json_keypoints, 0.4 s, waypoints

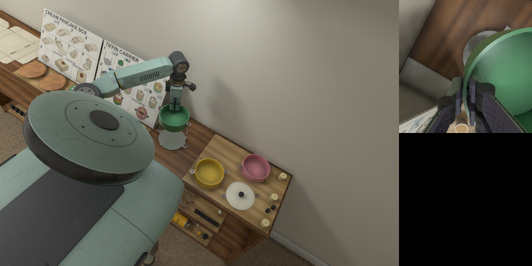R 647 136 183, -1 -1 -100, -84 -55 1, 6. Base. Camera -34 -275 1037, 57 21 -79, 52 -84 15
{"arm": {"points": [647.8, 137.2, 303.5, 657.6, 143.1, 183.3, 635.8, 128.8, 183.7]}, "base": [0.0, 0.0, 0.000]}

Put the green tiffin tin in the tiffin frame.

{"arm": {"points": [647.7, 137.0, 222.0, 654.7, 141.1, 101.9, 637.7, 130.0, 102.2]}}
